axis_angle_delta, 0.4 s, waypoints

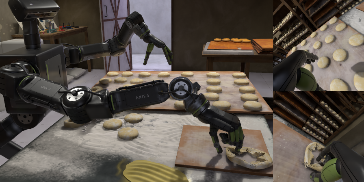R 754 -378 33, 19 -6 -98, 94 -28 20, 21, tips 15 19 126, 15 67 125, 7 44 74, -10 40 66, -22 39 59. L 531 184 165, 0 0 -100, -100 0 0, 96, tips 15 12 123, 21 -106 124, 4 -106 125, -13 -107 122, -28 -104 102. Base. Camera 581 -1096 439, -11 95 -31, 99 11 -4

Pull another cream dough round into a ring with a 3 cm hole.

right position: -2.6 1.1 3.3; rotation: 0.08 0.05 1.00 7.4; gripper: 0.9; thumb: 0.0 1.1 -0.2; index: 0.0 -0.3 0.0; middle: 0.0 0.0 -0.2; ring: 0.0 0.1 -0.1; little: 0.1 0.0 -0.1
left position: -0.1 0.0 0.0; rotation: 0.55 -0.84 -0.02 0.1
base: 0.0 0.0 0.0
